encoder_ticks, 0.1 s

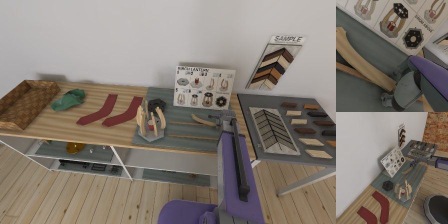R joints 9 76 72 -3 -44 5, 674 -91 29, -8 2 -100, 97 -22 -9, 22, tips 15 19 122, 16 75 123, 6 36 87, -8 31 78, -18 32 71. Torso joints 695. Base. Head 7 49. Camera 34 180 852, 65 8 -75, 12 -99 0
2152,2910,72,2018,1551,2102,22,15,19,122,16,75,123,6,36,87,-8,31,78,-18,32,71,695,0,0,2048,2125,2602

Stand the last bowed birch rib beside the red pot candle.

2152,2910,72,2018,1551,2102,19,15,22,122,16,73,123,6,36,87,-8,31,78,-18,33,71,695,0,0,2048,2124,2602
